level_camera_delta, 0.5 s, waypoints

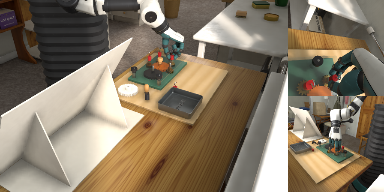R 120 483 1027, 0 100 0, 94 0 34, 10, tips 15 34 124, 24 58 126, 7 59 126, -10 40 66, -22 39 60. Base. Camera 550, 0 56 83, 100 -1 0

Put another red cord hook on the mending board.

R500488499500500500490t502518493i498490496m499490495r500500495l501501496 B500500500
